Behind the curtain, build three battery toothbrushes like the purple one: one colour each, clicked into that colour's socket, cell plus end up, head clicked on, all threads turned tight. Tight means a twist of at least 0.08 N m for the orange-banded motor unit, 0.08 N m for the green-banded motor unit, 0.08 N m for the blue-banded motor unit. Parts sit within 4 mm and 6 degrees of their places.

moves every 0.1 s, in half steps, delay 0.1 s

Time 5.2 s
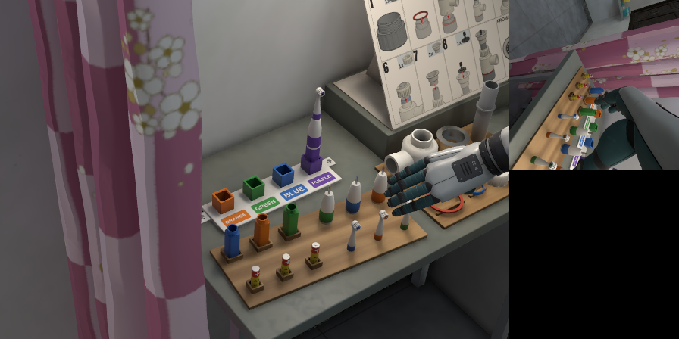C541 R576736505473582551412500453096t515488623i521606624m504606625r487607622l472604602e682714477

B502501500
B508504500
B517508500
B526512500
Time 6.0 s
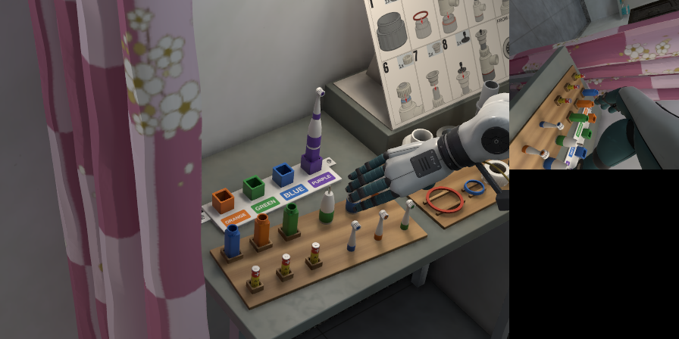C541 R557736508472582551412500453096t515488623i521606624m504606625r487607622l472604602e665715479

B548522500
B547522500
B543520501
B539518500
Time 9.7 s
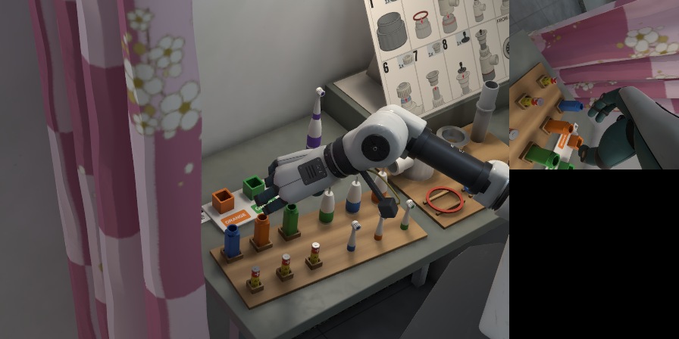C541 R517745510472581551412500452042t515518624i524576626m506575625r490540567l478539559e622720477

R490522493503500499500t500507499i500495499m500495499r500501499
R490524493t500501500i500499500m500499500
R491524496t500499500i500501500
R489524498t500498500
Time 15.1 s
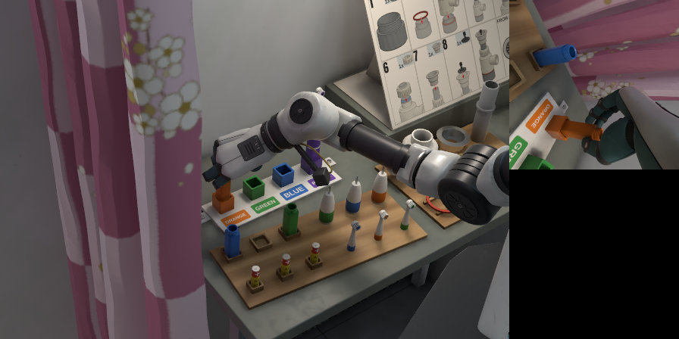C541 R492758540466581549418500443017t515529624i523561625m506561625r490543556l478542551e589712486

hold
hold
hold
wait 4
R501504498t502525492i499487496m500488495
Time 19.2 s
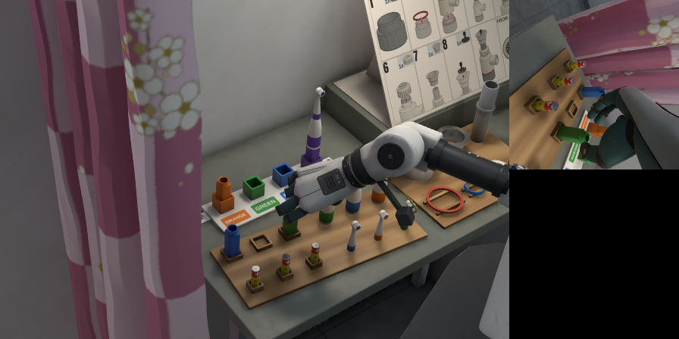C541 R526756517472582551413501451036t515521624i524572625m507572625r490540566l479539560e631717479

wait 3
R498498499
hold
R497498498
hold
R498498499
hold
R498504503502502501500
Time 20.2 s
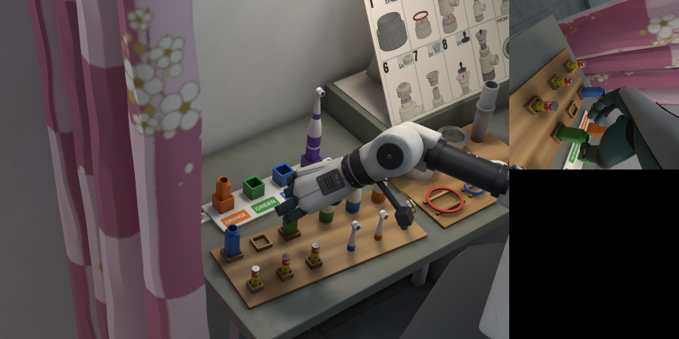C541 R526756517472582551413501451036t515521624i524572625m507572625r490540566l479539560e631717479

R492518512
R489528517503502502500
R485528519
R487526515
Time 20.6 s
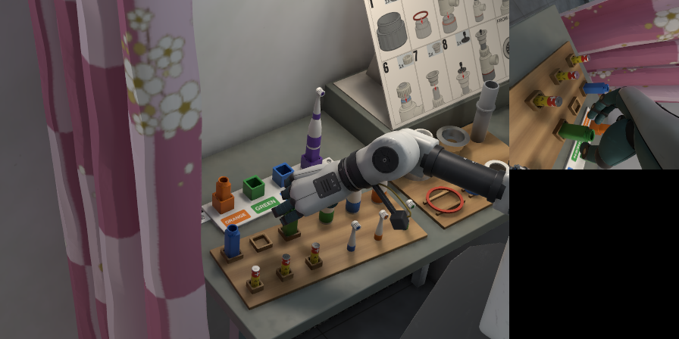C541 R524760520472580552412501452036t515521624i524572625m507572625r490540566l479539560e629718478

R491520513
R494514508
hold
hold
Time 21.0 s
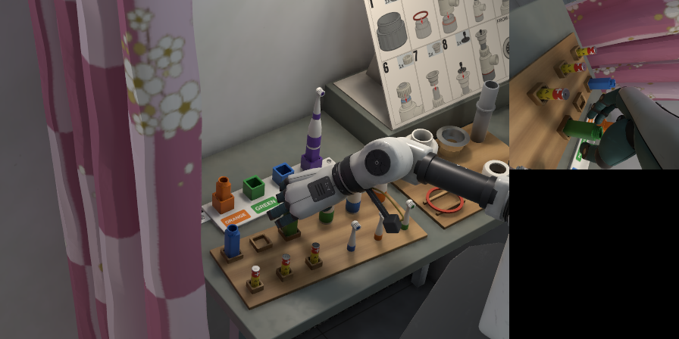C541 R523765523472580553412501452036t515521624i524572625m507572625r490540566l479539560e626719477

hold
Rt500504500i500495500m500495500
hold
Rt500504500i500495500m500495500
Rt500504500i500495500m500495500
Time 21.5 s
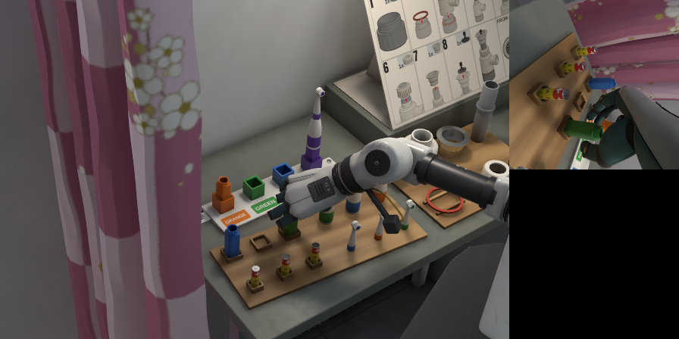C541 R523764523472580553412501452030t515524624i524569625m507568625r490540566l479539560e625719477

Ri500495500m500495500
Rt500503500i500495500m500495500
Rt500504500i500495500m500495500
Rt500499500i500497500m500499500
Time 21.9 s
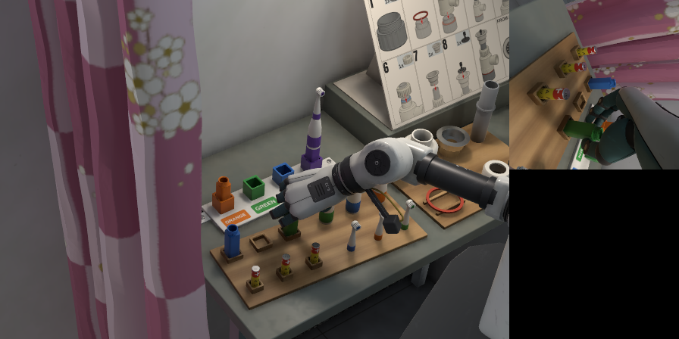C541 R523764523472580553412501452021t515527624i524563626m507563625r490540566l479539560e625719477

Rt501506499i500497499m500498499l500500499
Rt501513496i499495498m499495497r500500497l500500497
Rt502519494i499493497m499493496l501500497
Rt502517495r500500497
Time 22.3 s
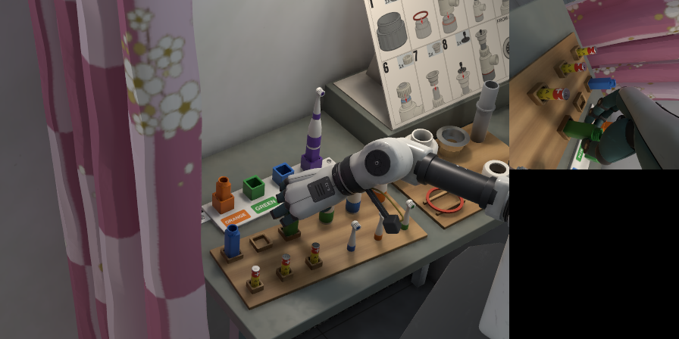C541 R523764523472580553412501452018t515528624i524562625m506561625r490540565l478539559e625719477

R498490499i499491497m500491497r500500497l501501497
R498476499
R494462506500498500500r500500497l500500498
R487454515t501516495r500500497l500500498
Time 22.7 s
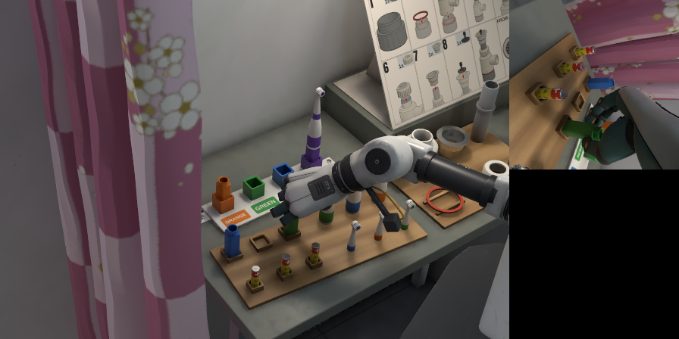C541 R523763523472580553412501452017t515529624i524562625m507561625r490540561l479540555e626719477

R476454532500496500500
R465458551500494500500
R458466566500492500500r500501498l500501498
R455474571500494500500
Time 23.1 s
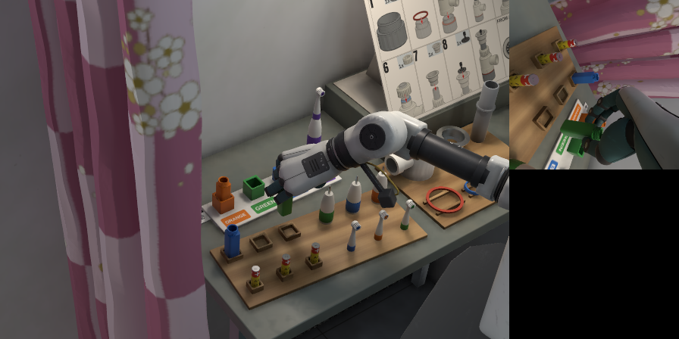C541 R519754530471580552414501450017t515529624i524561625m507561625r490540558l479540553e621716483

R453486570500494500500
R455496566500494500500r499502499l500501499
R464506553500494500500
R476516535
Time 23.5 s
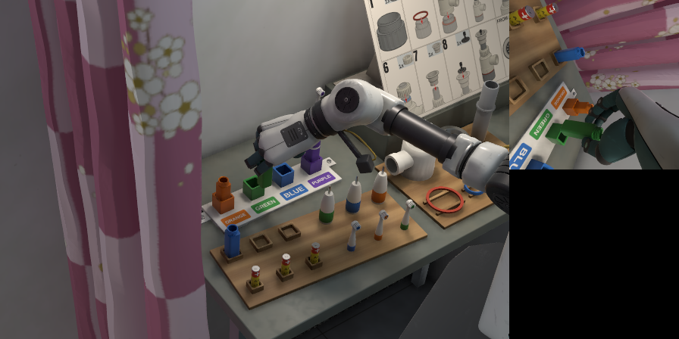C541 R510752544468581550416500446017t515529624i524561625m507561625r490541556l478541551e606712490

R489516517502498501500
R497506505
hold
hold
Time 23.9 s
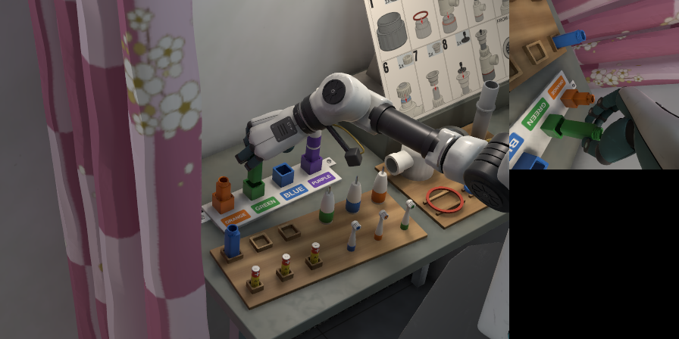C541 R506755550467581549417500444017t515529624i524561625m507561625r490542556l478542551e600710492

hold
hold
hold
R502496497
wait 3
R501500496501498498500
R499506494504498498500
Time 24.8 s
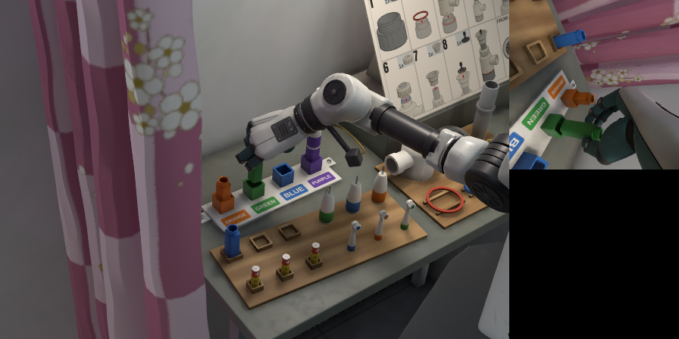C541 R506755550467580549417500444017t515529624i524561625m507561625r490542556l478542551e600710492

R499510494
R501514496
R502514497
R499514497
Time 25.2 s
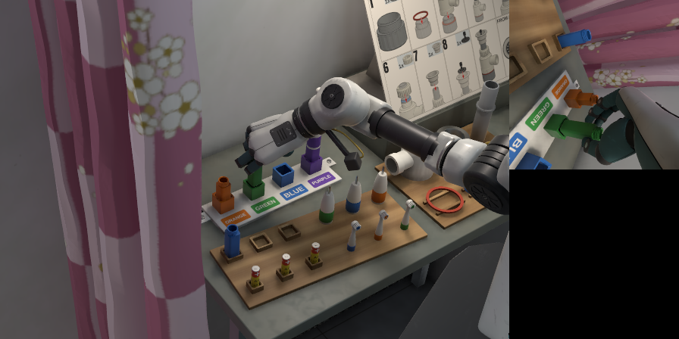C541 R506758549467580550418502443017t515529624i524561625m507561625r490542556l478542551e599711491

R499506497
hold
hold
R502506497t503525492i497487496m499488494r500501500
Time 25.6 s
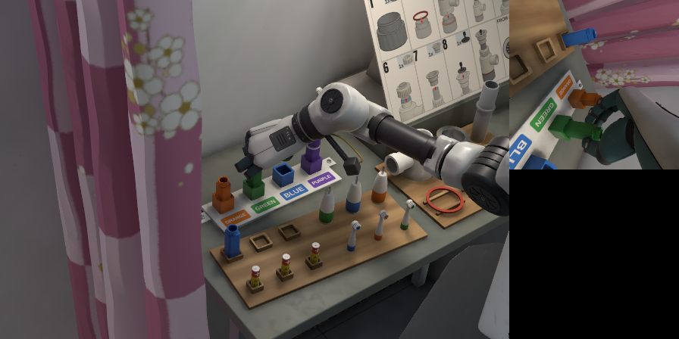C541 R506760549467580550418502443017t515529624i524561625m507561625r490542556l478542551e599711491

R501514498t503529489i497485495m499485493
R502518497t504530489
R502522497t505530488i498485494
R502522497
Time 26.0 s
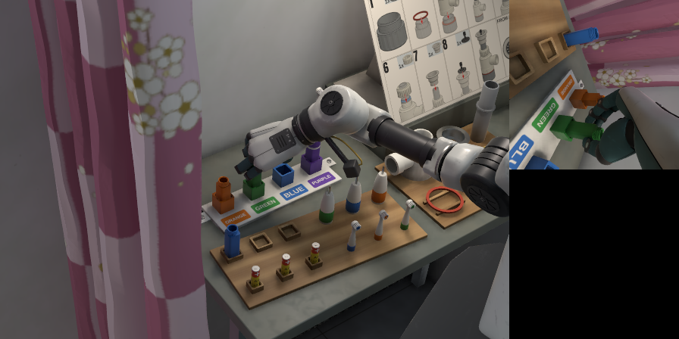C541 R506761549467580550418502443016t514530624i524561625m507561625r490543556l478542551e598711490

R502524497498500499500
R505528496
R508532496
R508538496
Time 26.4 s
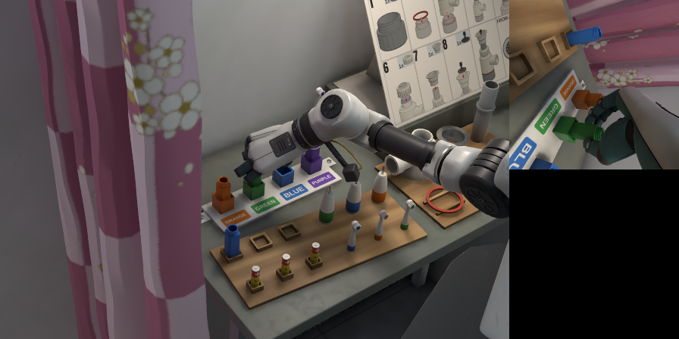C541 R506763549466579551417500444016t513530624i524560625m507561625r490543556l478542551e597711490

R508542496
hold
hold
hold
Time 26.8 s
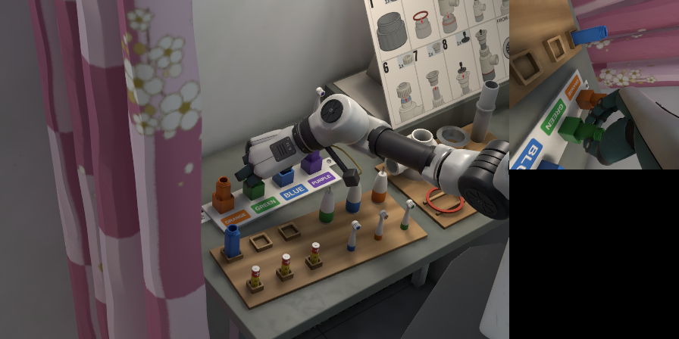C541 R506765549466579551417500444016t512529624i524560625m507561625r490543556l478542551e597711490

R503510495t503516496i499493498m499492497
R502498497t501500500i500499500m500499500
R501496498t500498500i500502500m500502500
R502494497t500496500i500504500m500504500
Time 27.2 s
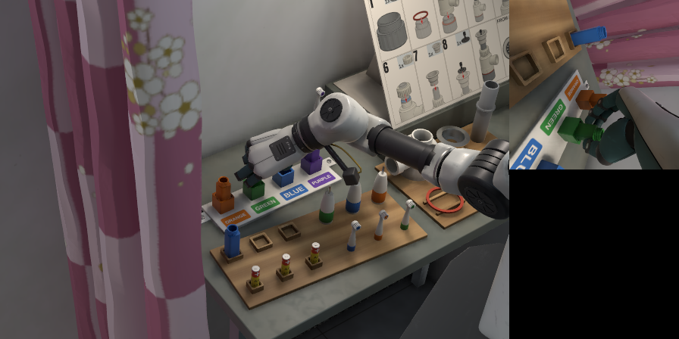C541 R506765549467580550417501444019t513528624i524561625m507561625r490543556l478542551e597711490

R508482488t500492500i500510500m500510500r500499502l500499501
R514466476t501493500i500511500m500511500r500498504l501498505
R518454466t502497500i500507500m500507500r500499503l500499504
R516452455500502500500m500502500r500499506l501498504
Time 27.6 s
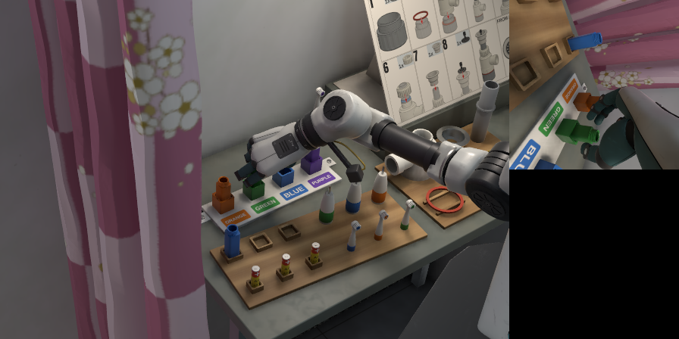C541 R508761546467580550417501444036t513520624i524571625m507572625r490541559l478540554e600712489

R509456436500504500500l501499504
R499460415500504500500r500499505l501499504
R492468401498504499500r500500502
R486476396498506499500r500500502
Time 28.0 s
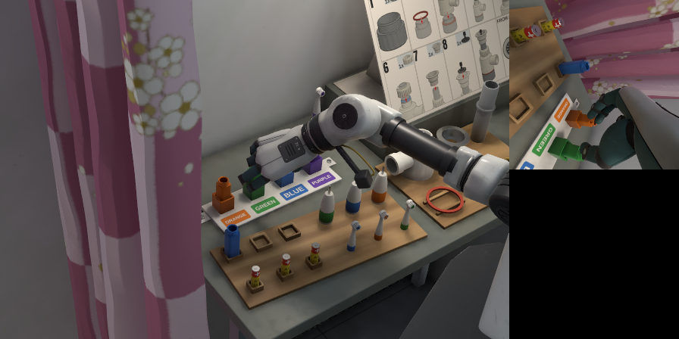C541 R509753533468580551416501446036t514521624i524572625m507573625r490540565l479539559e609716486

R480486397498506499500
R476492397497506501500
R472502402497504501500
R471510415498504499500
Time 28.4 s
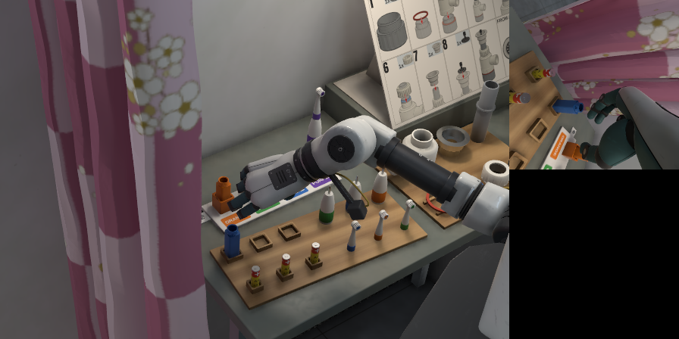C541 R505751512471581551414501449036t514521624i524572625m507573625r490540566l479539559e609722474

R473520440498504499500
R479524471
R488518492
R496506499500500500500
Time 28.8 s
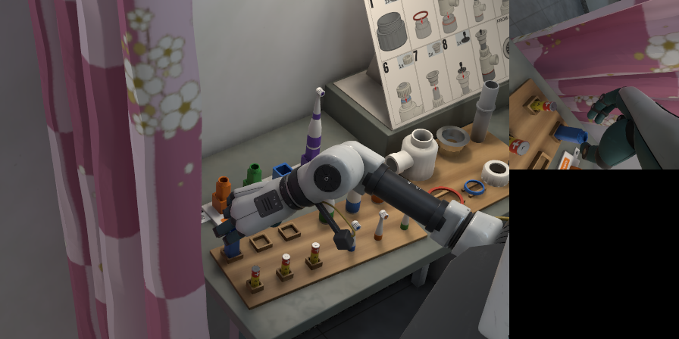C541 R500755502473581551413501451036t514521624i524572625m507573625r490540566l479539559e604726463

hold
R499498497
hold
hold
R496512507502502501500
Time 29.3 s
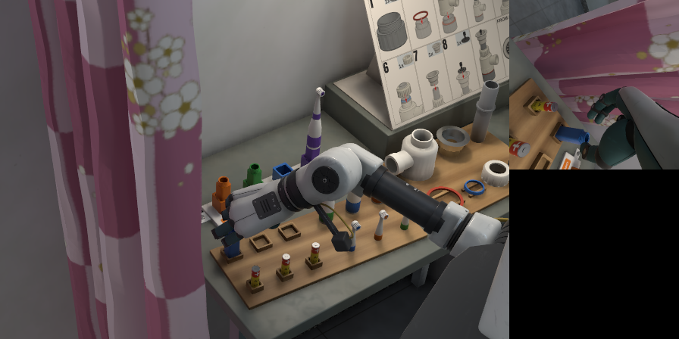C541 R499756503472581551413501451036t514521624i524572625m507573625r490540566l479539559e604726463

R492524516502502504500
R489530519
R488528518
R490524515
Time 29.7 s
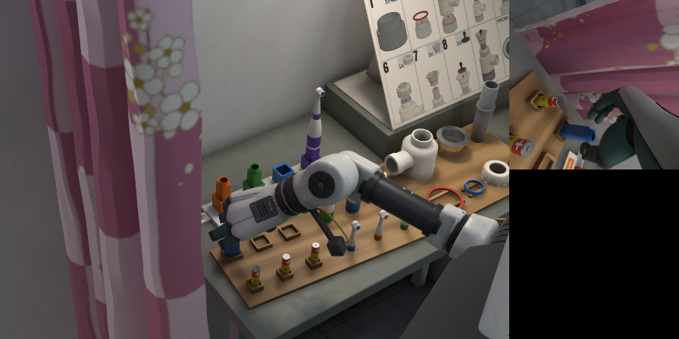C541 R498761506472580552412500452036t514521624i524572625m507573625r490540566l479539559e603726463

R490518510
R496508507
hold
hold
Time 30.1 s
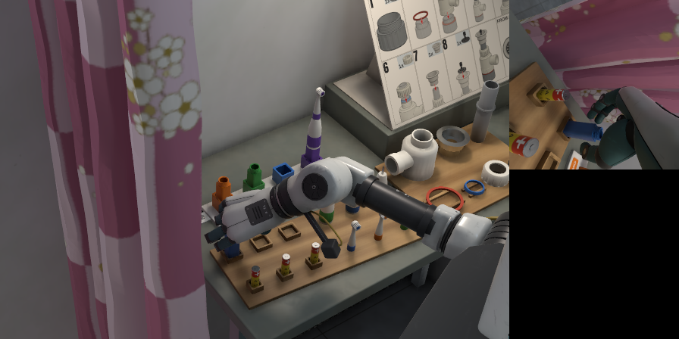C541 R496764508472580552412500452036t514521624i524572625m507573625r490540566l479539559e601725464

hold
Rt501504500i500496500m500495500
hold
Rt500504500i500496500m500495500
Rt500503500i500496500m500495500
Rt500503500i500496500m500495500
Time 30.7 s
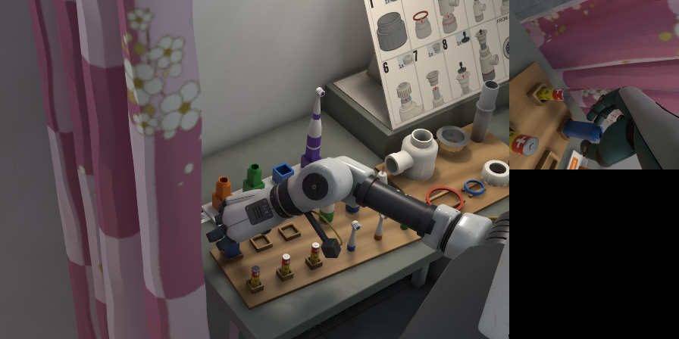C541 R496764508471580552412500452028t515525624i524568625m507568625r490540566l479539559e601725465

Rt500503500i500496500m500495500
Rt500504500i500496500m500495500
Rt500504500i500496500m500495500
Rt500499500i500496500m499500500
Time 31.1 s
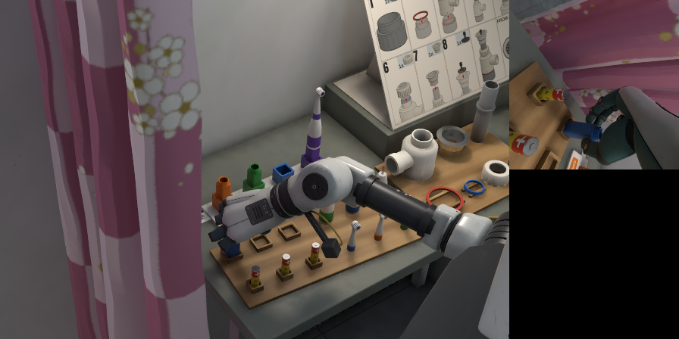C541 R496764508471580552412500452020t515528624i524563625m507562625r490540566l479539559e601725465

R499498497t500503499i500499500m499498499
Rt501511497i499497499m499495498r500500498l500501499
Rt502518495i499495498m500492497r500500497l501500497
R501488498t502518495i499493497m500491496r500500497l501500497
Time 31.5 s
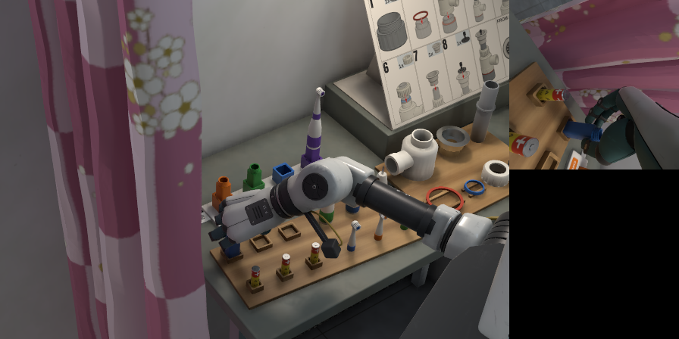C541 R496764508471580552412500452019t515528624i524562625m506561625r490540566l479539559e601725464

R501474498t501517495i499492497r500500497l501500497
R506456509r500500497
R516444523502498501500r500500497l500500498
R529444543500496500500r500500497l500500498
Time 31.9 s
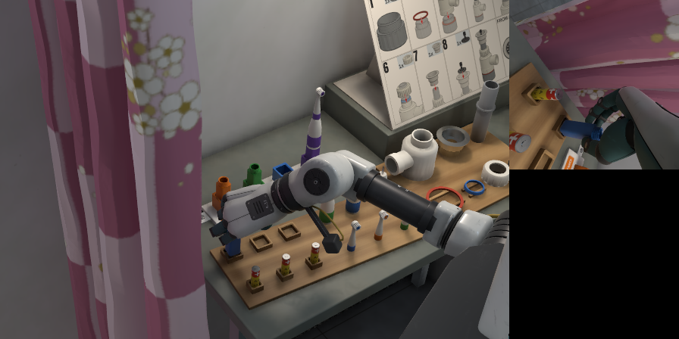C541 R497760509471580552412500452017t515529624i524562625m507561625r490540561l479539555e602725466

R541452561500496500500
R548460576500496500500r500501497l500501498
R552472581500496500500
R549478584500496500500
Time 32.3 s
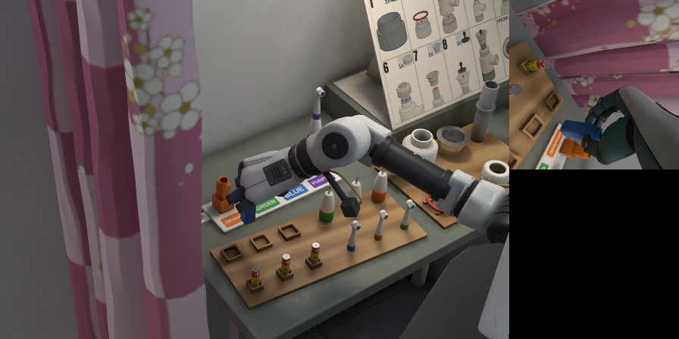C541 R504751520470580552414500450017t515529624i524562625m507561625r490540558l479539553e608720477

R547484585500496500500
R545490586501496498500r499501499l500501499
R544500588503496499500
R538510586502496501500
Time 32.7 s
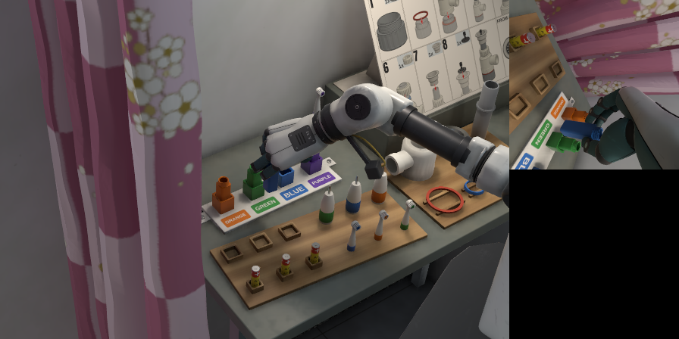C541 R515748538468580550415500447017t515529624i524562625m507561625r490541557l478540552e615713489

R529518585500496500500r500502499l500501500
R517524574500496500500
R505526554
R496522527
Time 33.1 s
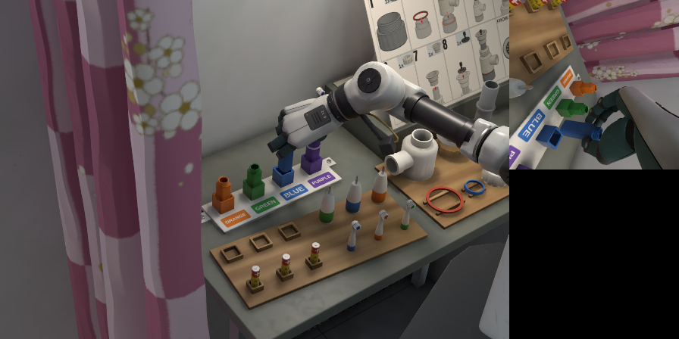C541 R521752555466580549417499444017t515529624i524562625m507561625r490543556l478542551e613708495

hold
hold
R502496497
hold
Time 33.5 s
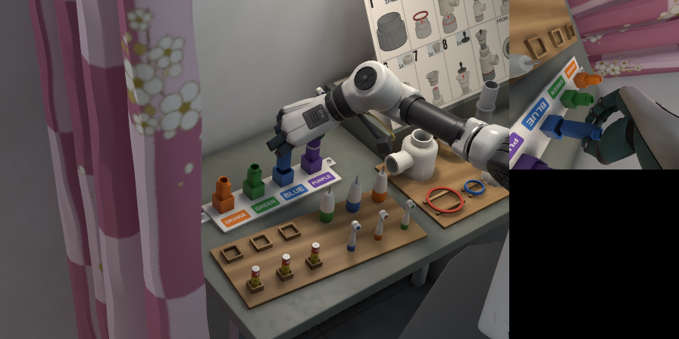C541 R521755559466580549417500444017t515529624i524562625m507561625r490543556l478542551e609707496

hold
R499504497503498499500
R499512497504498498500
R499520497
